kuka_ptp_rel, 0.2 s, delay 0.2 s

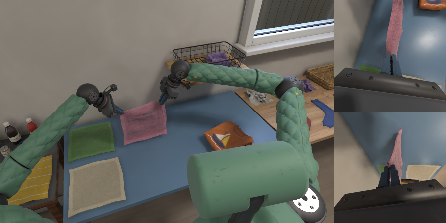R joints 101 46 -87 110 -83 72 -26, 769 -97 1040, 23 37 -90, -97 2 -24, 6. L joints 83 49 -66 109 100 -71 -36, 772 115 1039, 18 -59 -78, -97 2 -24, 4. Torso joints 531. Base. Camera -73 221 1714, 71 -29 -64, -39 -92 -1

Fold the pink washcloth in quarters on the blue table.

R: PTP_REL {A1 -0.52, A2 0.62, A3 -0.83, A4 1.80, A5 -0.50, A6 -0.72, A7 1.16}
R: GRIP(7.4)
L: PTP_REL {A1 -0.88, A2 1.05, A3 -0.31, A4 2.22, A5 -0.33, A6 0.66, A7 1.40}
L: GRIP(0.0)
SET_torso({t1 0.9})
